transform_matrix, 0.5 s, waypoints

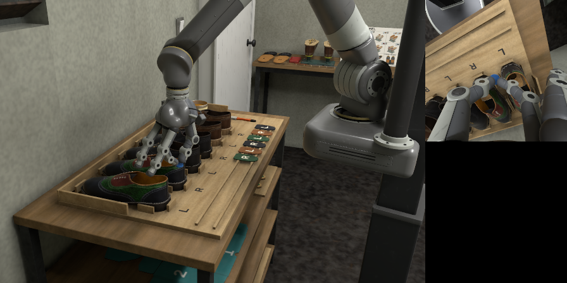R 464 301 157, 0 1 -100, 30 95 1, 3, tips 0 -14 176, 30 113 167, 0 12 178, -30 110 167. Base. Camera -135 1151 641, 46 -80 -39, -86 -50 2
matrix: -0.953 0.301 0.001 0.464 0.301 0.953 0.006 0.301 0.001 0.006 -1.000 0.157; gripper: 0.003; thumb: 0.000 -0.014 0.176; index: 0.030 0.113 0.167; middle: 0.000 0.012 0.178; ring: -0.030 0.110 0.167
base: 0.000 0.000 0.000

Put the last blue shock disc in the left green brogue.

matrix: -0.489 0.872 -0.003 0.506 0.872 0.489 -0.003 0.338 -0.001 -0.004 -1.000 0.155; gripper: 0.000; thumb: 0.000 -0.012 0.175; index: 0.030 0.117 0.164; middle: 0.000 0.008 0.176
